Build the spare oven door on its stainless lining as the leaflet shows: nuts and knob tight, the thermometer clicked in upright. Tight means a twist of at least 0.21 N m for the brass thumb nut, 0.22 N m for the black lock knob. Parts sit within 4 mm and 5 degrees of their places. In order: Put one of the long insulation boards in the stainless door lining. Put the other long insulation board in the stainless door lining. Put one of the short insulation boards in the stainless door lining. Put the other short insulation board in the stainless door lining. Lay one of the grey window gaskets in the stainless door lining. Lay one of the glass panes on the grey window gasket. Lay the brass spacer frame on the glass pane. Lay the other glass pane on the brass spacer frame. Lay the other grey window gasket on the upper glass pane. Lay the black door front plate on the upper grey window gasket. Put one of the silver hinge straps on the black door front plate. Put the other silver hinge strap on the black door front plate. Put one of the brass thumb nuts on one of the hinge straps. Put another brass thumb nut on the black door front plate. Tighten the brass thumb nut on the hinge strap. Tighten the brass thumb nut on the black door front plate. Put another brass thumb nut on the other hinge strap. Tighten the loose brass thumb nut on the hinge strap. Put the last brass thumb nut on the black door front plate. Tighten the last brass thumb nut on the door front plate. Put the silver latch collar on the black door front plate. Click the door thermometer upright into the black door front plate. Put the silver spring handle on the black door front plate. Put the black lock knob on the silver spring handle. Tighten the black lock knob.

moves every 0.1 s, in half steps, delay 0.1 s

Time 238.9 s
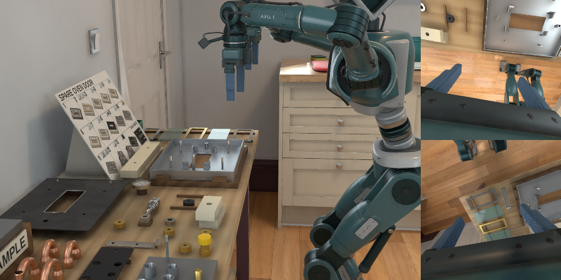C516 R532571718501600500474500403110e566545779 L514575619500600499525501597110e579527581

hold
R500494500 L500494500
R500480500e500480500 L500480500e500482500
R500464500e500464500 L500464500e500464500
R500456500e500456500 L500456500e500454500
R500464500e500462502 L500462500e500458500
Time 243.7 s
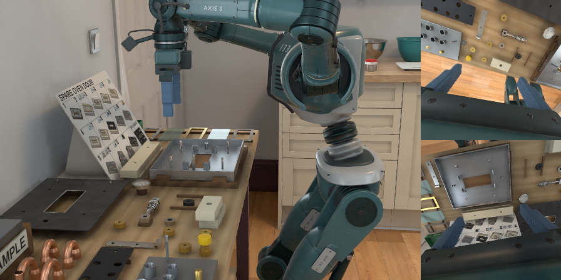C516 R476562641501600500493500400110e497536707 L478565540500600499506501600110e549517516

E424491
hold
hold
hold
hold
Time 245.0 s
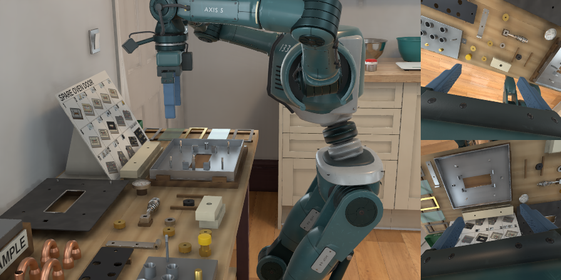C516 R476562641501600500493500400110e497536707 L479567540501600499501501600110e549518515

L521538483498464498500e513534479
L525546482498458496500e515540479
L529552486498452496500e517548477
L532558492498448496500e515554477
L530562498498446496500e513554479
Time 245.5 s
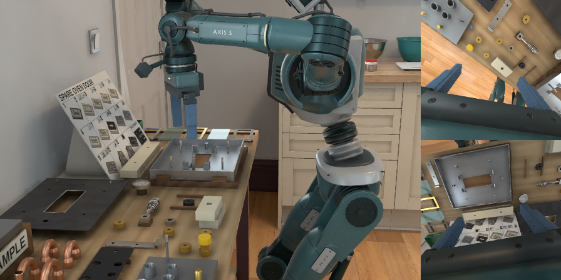C516 R475562641501600500493500400110e497536707 L485578536504600498465503593110e553527510

L528566506496444496500e507560482
L527566514496444498500e505566484
L523564523498446500500e503570486
L520560531498448500500e495568490
L516556539498450502500e490566495
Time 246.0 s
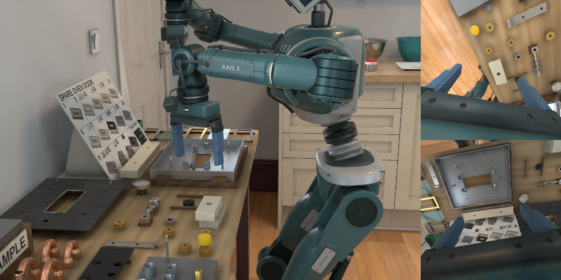C516 R476561641501600500493500400110e497536707 L492595539506600498424506565110e555543505

L513550543498454504500e488564497
L511540545498458506500e488558501
L509534546500464504500e486550501
L507528544502468504500e484544505
L502520538502474506500
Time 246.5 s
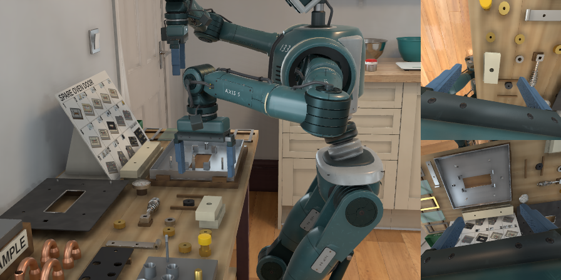C516 R476562641501600500493500400110e497536707 L495607550503600499405503532110e553559505

L504516530500480504500
L501512524500486504500
L501506516502492502500
L500502506
L500500502500498500500
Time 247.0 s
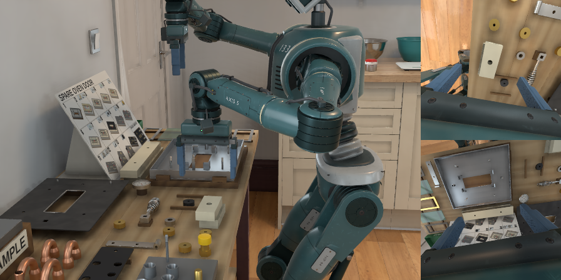C516 R475562641501600500493500400110e497536707 L496610556500600500402500518110e550567506

hold
hold
R486524505500520500462e503496512 L500524500500502500460
R471554512500544502500e508486526 L500548500500502500460
R453584521500568502500e512482533 L500558500502500500460
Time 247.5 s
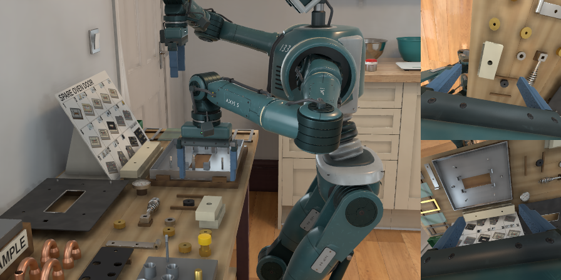C516 R474565642500600500484500401101e497535708 L496613557500600500402500519105e550568506

R441602526500584500500e506502526 L498550500502500500467
R436610528498594500500e495530516 L500530500
R433614526498596500500e491544509
R436614528500596500500e490550503 L500500500
R438614528500594500500e488564497
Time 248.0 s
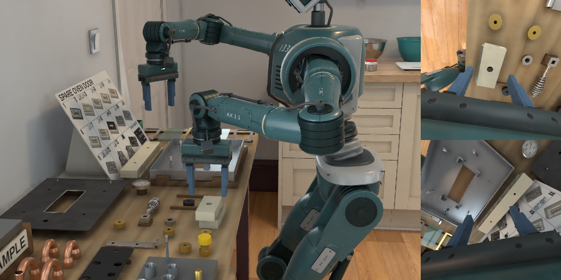C516 R460589648500600500424500435072e497538713 L496622556500600500402500519067e551568506

R437612526500592502500e490566493
R441610524500588502500
R457590517500566502500
R473564510500540502500
R488532505500518502500
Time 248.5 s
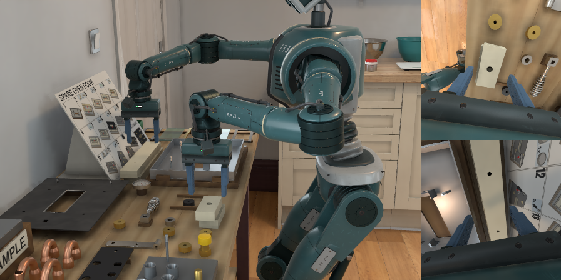C516 R445619655500600500401500510072e495554710 L496622556500600501402500519067e551568506

hold
R500500500
hold
R500502500
R498516502
R498532506
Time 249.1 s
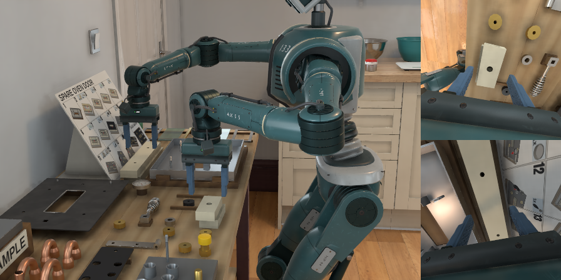C516 R444622655500600501401499515072e495556710 L496622556500600501402500519067e551568506

R498546504
R498550502498500500468
R500534500
R500512500
hold
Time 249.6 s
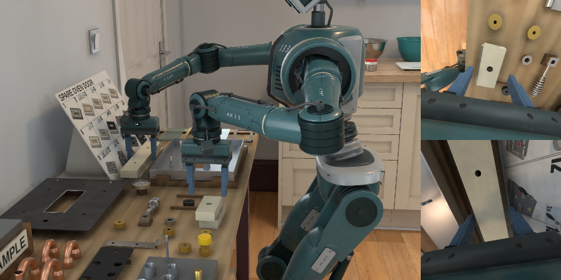C516 R443632656500600500401500515060e495561709 L496622556500600501402500519067e551568506

hold
hold
hold
R500494500
R504486500
R530464502
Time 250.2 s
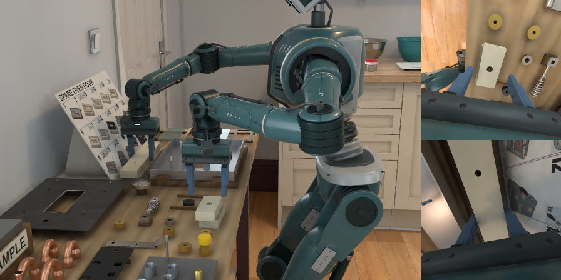C516 R444631656500600500401500514050e495561709 L496622556500600501402500519067e551568506

R560446504
R590438504
R607444505
R597464506
R568486506
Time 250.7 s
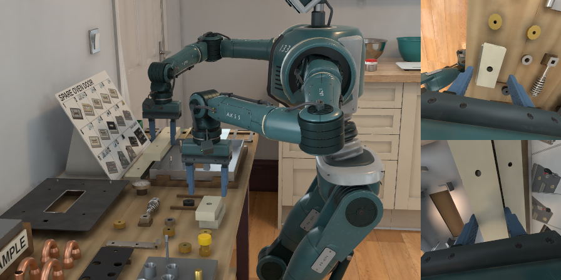C516 R463619657499600499401499515050e498553722 L496622556500600501402500519067e551568506

R536502502502500498500
R512510499
hold
hold
hold
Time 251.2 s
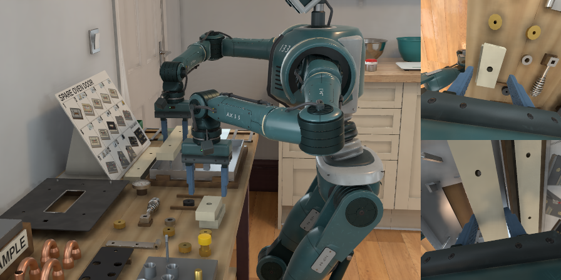C516 R470619658500600500401500514050e499553725 L496622556500600501402500519067e551568506

R500500502
R500504504
R500508504
R500510504
R500510502
R500510500
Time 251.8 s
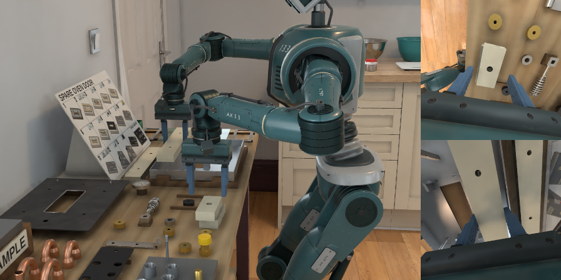C516 R470621658500600500401500515050e500554726 L496622556500600501402500519067e551568506

R500510500
R500512500
R500512500
R500510500
R500510500
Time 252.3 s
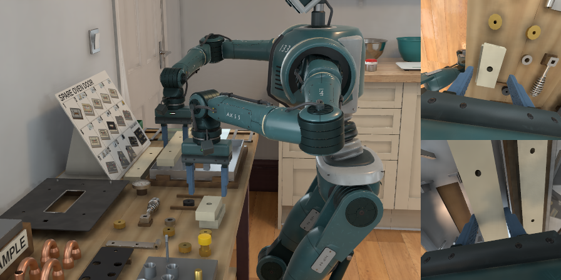C516 R470624658500600500401500514050e500555726 L496622556500600501402500519067e551568506

R500510500
R500510500
R500510500
R500512500
R500512500
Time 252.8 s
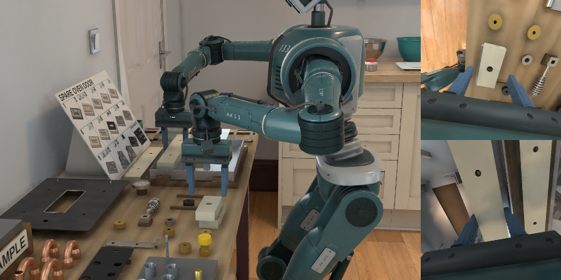C516 R470627658500600500401500514050e499557726 L496622556500600501402500519067e551568506

R500510500
R500510500
R500510500
R500512500
R500510498
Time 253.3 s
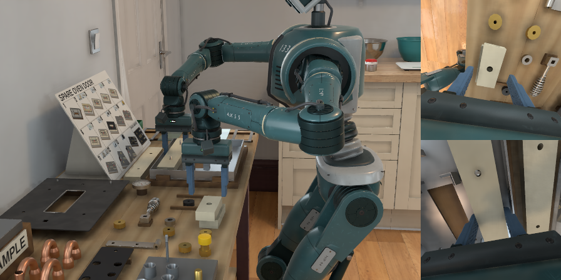C516 R470630658500600500401500515050e499558725 L496622556500600501402500519067e551568506

R500508498
hold
hold
R500502502500500500514
R500502502500500500508
hold
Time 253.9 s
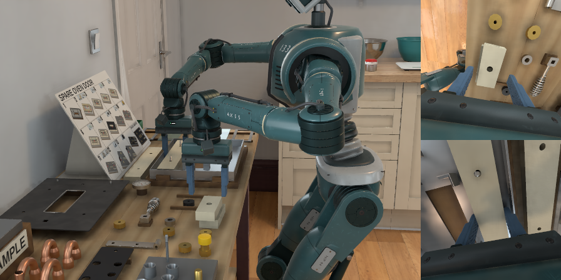C516 R470632658500600500401500514052e499559725 L496622556500600501402500519067e551568506

hold
R502494500
R502474500
R494456498
R468458496
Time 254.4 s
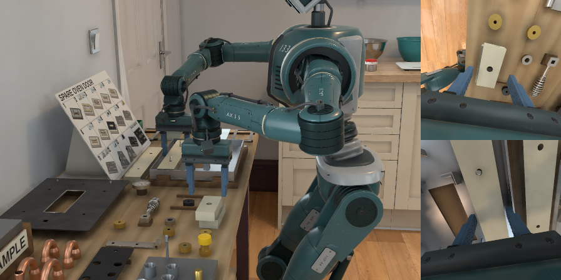C516 R470629658500600500401500514058e499558726 L496622556500600501402500519067e551568506

R438472496
R405492492
R391506489500500500505
R409516492
R439520494
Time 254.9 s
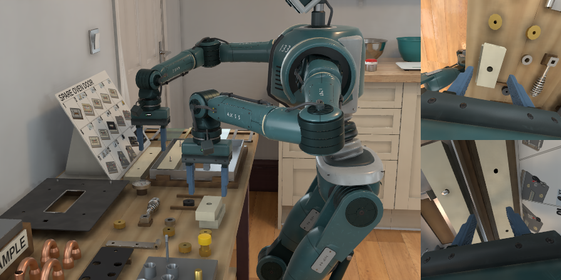C516 R452624657500600500401500515059e496557716 L496621556500600500402500519067e551568506

R470514498 L500500500
hold
hold
hold
R500500500500500500503
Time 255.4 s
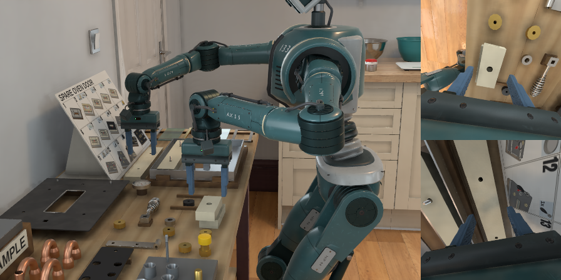C516 R444627656500600500401500514063e495560710 L496622556500600501402500519067e551568506

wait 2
R500502500500500500493
R504514508
R511530517
R509546515
R502550506
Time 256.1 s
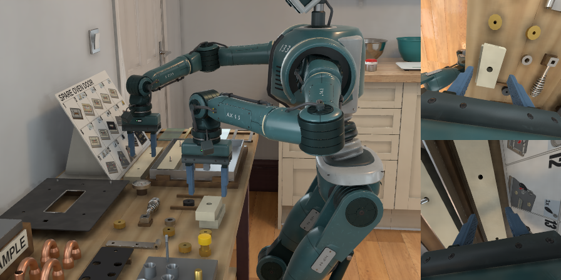C516 R445629657500600500401500514056e495561712 L496622556500600501402500519067e551568506

R500536500
R500516500500500500484
hold
R500500500
hold
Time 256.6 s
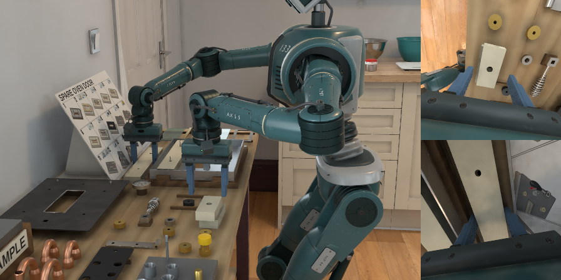C516 R445637659500600500401500514050e496565712 L496622556500600501402500519067e551568506

hold
hold
R500492500
R500464500
R502432500
R516406499e501444520
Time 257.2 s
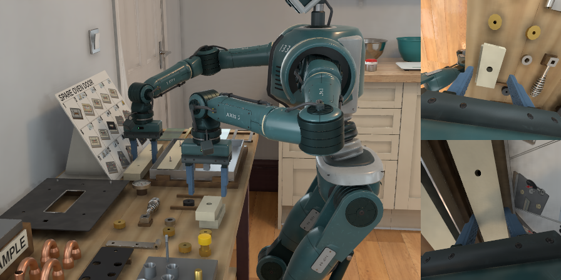C516 R445633659500600500401500515049e496563712 L496622556500600501402500519067e551568506

R536402496
R572426494
R606462491
R626486490
R631494488500500500500
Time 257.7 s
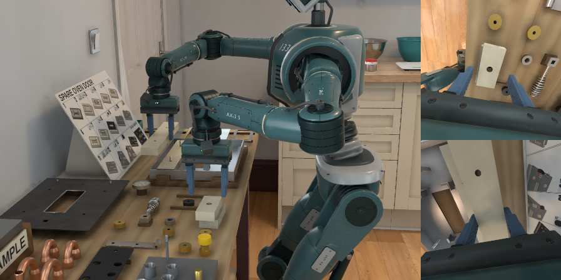C516 R462615657500600500401500515049e498552721 L496622556500600501402500519067e551568506

R631500488
R631500488e509488517
R629502488e504486508
R624504490
R596512492
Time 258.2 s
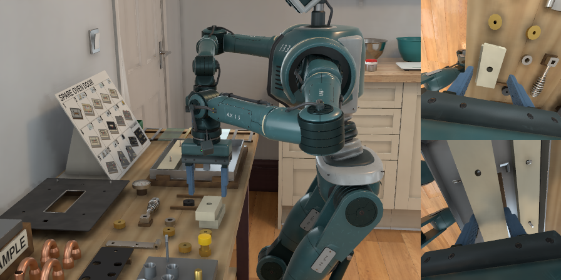C516 R496615654499600500401499515049e501549728 L496622556500600501402500519067e551568506

R564520494
R532522496
R512516497
R500508498
hold
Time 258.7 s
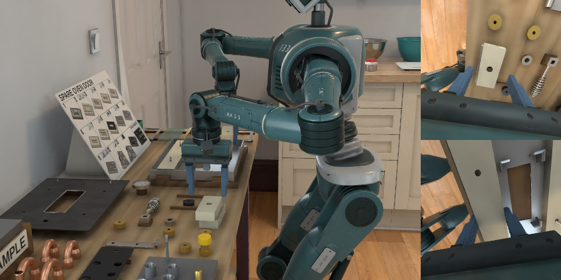C516 R508619653500600500401500515049e500551727 L496622556500600501402500519067e551568506

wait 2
R500502500
R502506500
R502510500
R500512500
R500512500
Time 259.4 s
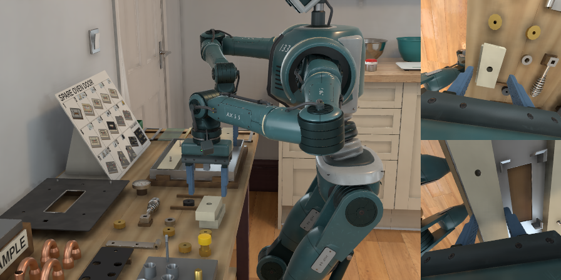C516 R508621653500600500401500514049e500552726 L496622556500600501402500519067e551568506

R500510500
R500510500
R500510500
R500510500
R500510500
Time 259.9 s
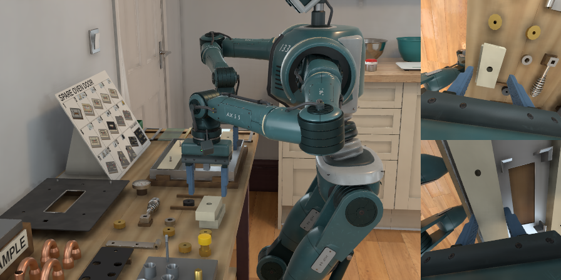C516 R508624653500600500401500514049e500554726 L496622556500600501402500519067e551568506

R500512500
R500512500
R500510500
R500510500
R500510500
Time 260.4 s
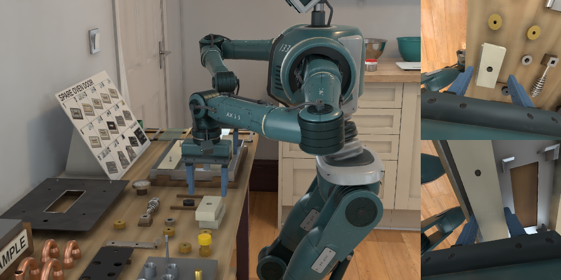C516 R508627653500600500401500515049e500556726 L496622556500600501402500519067e551568506

R500512500
R500512500
R500512500
R500510500
R500510500
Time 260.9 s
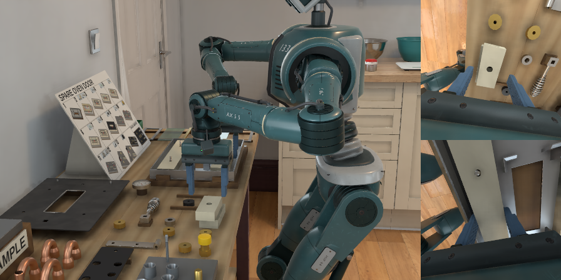C516 R508630653500600500401500514049e499558726 L496622556500600501402500519067e551568506

R500508500
hold
hold
R500498500
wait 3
R500500500500500500514 L502514500
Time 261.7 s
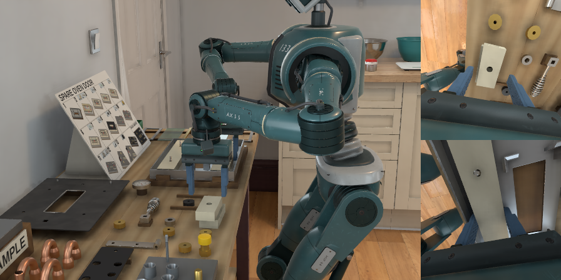C516 R508632653500600500401500514049e499559725 L496622556500600501402500519067e551568506

R500500500500500500508 L504530500
L504546500
L502550500500500502467
L500534500
L500512500
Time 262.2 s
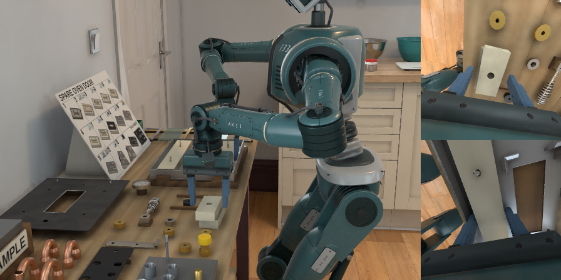C516 R508632653500600500401500514055e499559725 L496629556500600501402500519067e552570506

hold
hold
hold
hold
L500494500
R500496500 L500486502
